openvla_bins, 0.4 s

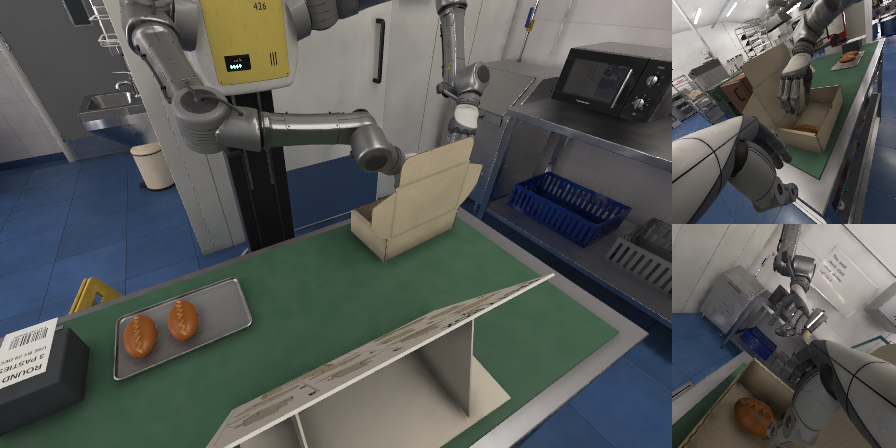R 217 -88 821, 32 68 65, 79 -58 22, 64, tips 12 11 134, 25 91 135, 6 91 135, -11 91 132. L 343 -211 939, -17 81 56, 13 -55 83, 29, tips 15 -28 134, 25 -73 136, 6 -73 136, -11 -74 131. Base. Camera 1420, -2 -78 -62

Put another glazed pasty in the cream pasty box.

70 145 96 116 119 145 158 128 128 128 128 128 128 128 128 128 128 128 128 128 128 128 128 128 128 72 128 128 128 128 128 128 128 128 128 128 128 128 128 128 128
